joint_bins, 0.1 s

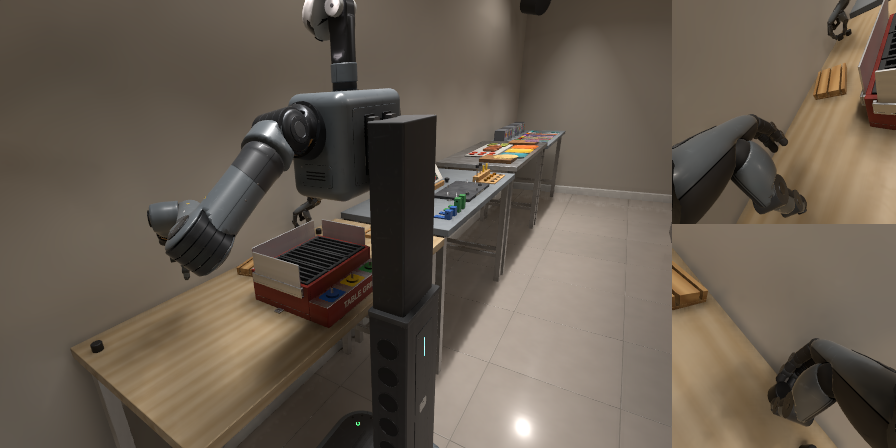R joints 17 35 -12 65 52 -44 -23, 611 -413 63, 0 0 -100, 96 28 0, 21, tips 16 28 124, 25 65 125, 6 66 124, -14 43 57. L joints -11 59 -16 125 50 -50 0, 458 275 191, 0 0 -100, -83 56 0, 73, tips 17 -2 124, 28 -91 125, 6 -93 125, -13 -40 66. Torso joints 875. Base. Camera -505 809 656, 57 -75 -33, -81 -58 -6

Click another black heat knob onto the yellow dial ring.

122 136 131 146 135 118 123 15 128 128 128 128 128 128 128 128 128 128 128 128 121 130 136 123 132 133 126 143 128 124 128 128 131 128 128 131 128 128 128 128 128 128 128 128
